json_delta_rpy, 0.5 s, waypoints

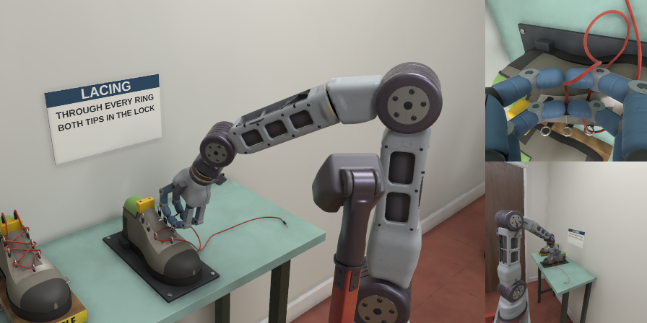R 714 285 101, 45 26 -86, -87 -12 -49, 0, tips 19 -9 129, 18 8 129, -18 9 130, -18 -9 130. Base. Camera -189 696 697, 76 -51 -41, -55 -84 2

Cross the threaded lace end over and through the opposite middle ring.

{"arm": {"position": {"x": -0.6, "y": 0.8, "z": -0.7}, "rotation": {"roll": -0.2, "pitch": 0.1, "yaw": 0.0}, "grip": 0.11, "thumb": {"thumb_x": -0.7, "thumb_y": -6.4, "thumb_z": 1.8}, "index": {"index_x": 0.0, "index_y": 7.3, "index_z": 2.5}, "middle": {"middle_x": 0.0, "middle_y": 10.2, "middle_z": 1.3}, "ring": {"ring_x": 0.0, "ring_y": -7.0, "ring_z": 0.9}}, "base": {"forward": 0.1, "left": 0.0, "turn_left": 0.0}}
